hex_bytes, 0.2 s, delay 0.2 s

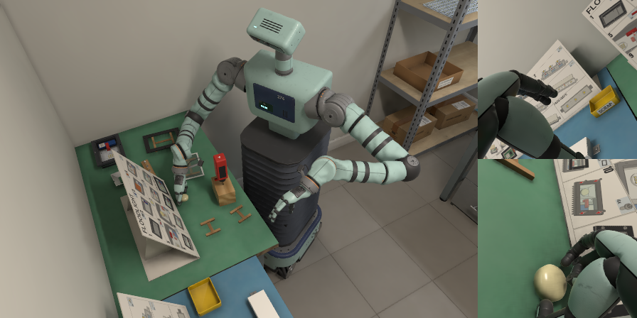R -278 1162 923, 0 100 0, -20 0 -98, 29, tips 13 11 90, 13 68 91, 5 37 62. L 100 955 682, -36 89 -28, 70 45 55, 81, tips 13 10 103, 18 -89 104, 3 -89 105. Base. Camera 1165, -3 71 70, 100 4 0

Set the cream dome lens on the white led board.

8037FF805800800800A958068277FE8027DD7FD8008008008008037FD800800800000800800800800800800800800800800800800
